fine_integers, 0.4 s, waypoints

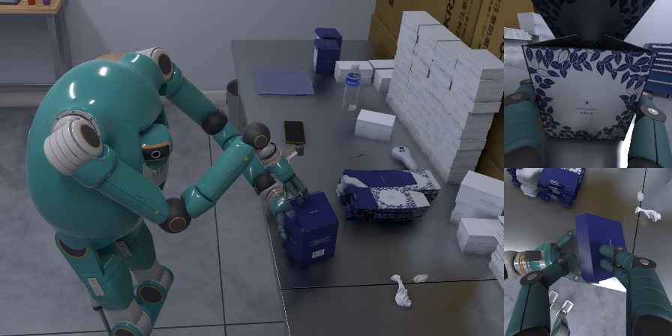R 523 57 940, 51 22 -83, 58 -80 14, 34, tips 0 -25 146, 12 25 147, -12 25 147. L 552 54 826, 67 -75 0, -75 -67 0, 126, tips 0 74 146, 12 -73 147, -12 -72 147. Base. Camera 669 -1266 1894, -17 82 -55, 97 24 4
52322,5726,94020,-28044,-9716,-8932,3370,0,-2548,14564,1151,2517,14683,-1152,2547,14692,55200,5354,82564,17201,-7664,17214,12610,0,7366,14596,1152,-7321,14689,-1151,-7199,14700,0,0,0

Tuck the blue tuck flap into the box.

52849,5339,94150,-26625,-9870,-7692,3356,0,-2555,14575,1151,2508,14689,-1152,2536,14698,55224,5332,82545,17201,-7648,17203,11408,0,6576,14902,1151,-6660,14956,-1152,-6619,14909,12,5,0
